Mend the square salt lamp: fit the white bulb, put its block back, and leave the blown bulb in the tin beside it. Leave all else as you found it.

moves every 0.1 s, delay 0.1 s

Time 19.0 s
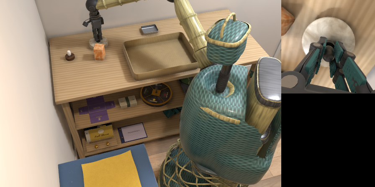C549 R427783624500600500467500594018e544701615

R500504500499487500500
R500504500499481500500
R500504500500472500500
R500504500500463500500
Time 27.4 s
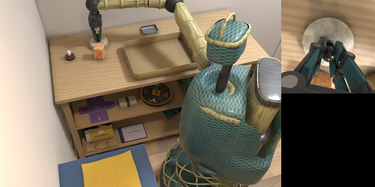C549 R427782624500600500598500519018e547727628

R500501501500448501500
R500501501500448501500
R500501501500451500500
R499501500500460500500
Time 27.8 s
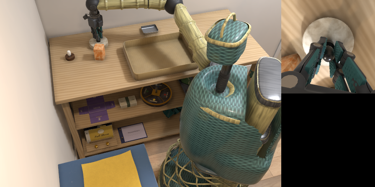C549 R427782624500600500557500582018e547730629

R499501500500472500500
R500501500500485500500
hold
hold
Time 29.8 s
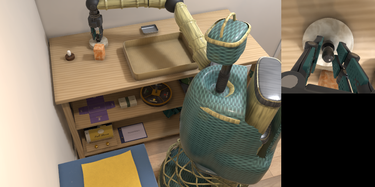C549 R427782624500600500599500488031e547726628

R500499499500552500500
R500500499500551499500e499496498
R500499499500551499500
R500500499500552500500
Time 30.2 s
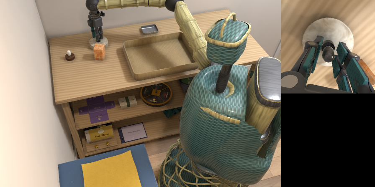C549 R426782624500600500554500416031e547724627

R500499499501552500500
R500499499501551500500
R500499499500551500500
R501499500500551500500
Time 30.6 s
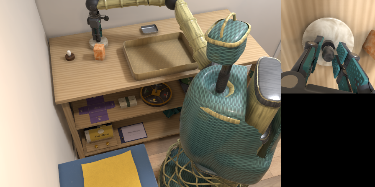C549 R426782624500600500479500402031e547720626

R500499500500543500500
R499499499500532500500
R500499499500517500500
hold
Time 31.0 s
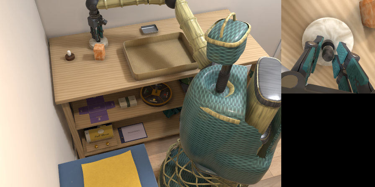C549 R426782624500600500429500429031e547717625

R500500500500501500500
R500500499500500500482
hold
hold
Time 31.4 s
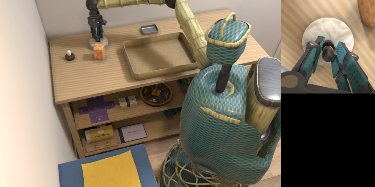C549 R427782624500600500428500431020e547717625

hold
R500499500500499500500
R500500500500490500500
R500500500500478500500
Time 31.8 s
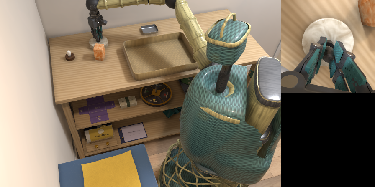C549 R427782624500600500429500430018e547717625

R500501500500465500500
R500501500500454500500
R500501500500449500500
R500501500500448500500
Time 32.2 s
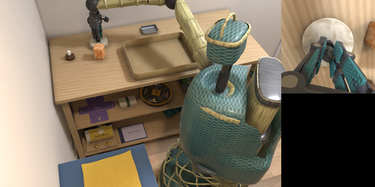C549 R427782624500600500480500402018e547719625

R500501500500448500500
R500501500500448500500e501512505
R500501500500448501500
R500501500499448501500
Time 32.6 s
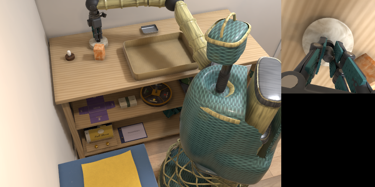C549 R427782624500600500546500411018e547723627

R500501500500448500500
R500501500500448500500
R500501500499448500500
R500500500500448500500
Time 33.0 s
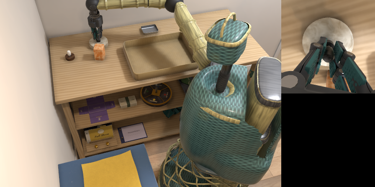C549 R427782624500600500595500469018e547726628

R500500500500448500500
R500500500499448500500
R500500500500449500500
R500500500500449500500
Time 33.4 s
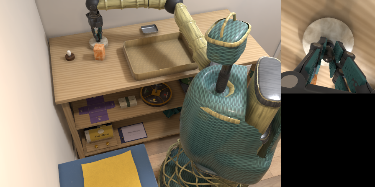C549 R427782624500600500584500553018e547728629

R500501500499451500500
R500501500500460500500
R500500500500470500500
R500497500500484500500
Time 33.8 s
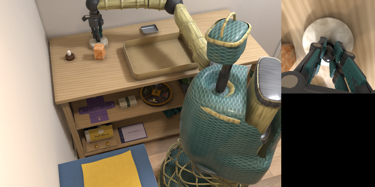C549 R427782624500600500534500594018e547730629

R500492500
R500485500
R500481499
R500483499
